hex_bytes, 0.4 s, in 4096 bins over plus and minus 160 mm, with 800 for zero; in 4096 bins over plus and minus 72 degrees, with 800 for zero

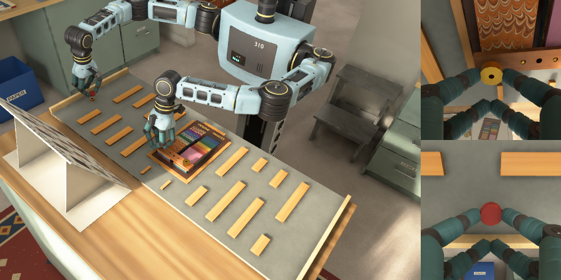R -414 784 1011, -7 100 5, -61 0 -79, 18, tips 18 -17 131, 19 18 131, -19 6 127, -19 -7 127. L -123 784 741, -17 97 -18, 72 0 -70, 18, tips 19 18 131, 19 -17 131, -19 -7 127, -19 6 127. Base. Camera 862, 5 71 70, 100 -6 0

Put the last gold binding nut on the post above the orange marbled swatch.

800800800800800800F7F80080080080080080080080080080080080080D804838800800800F7A800800800800800800800800800800800800800800800
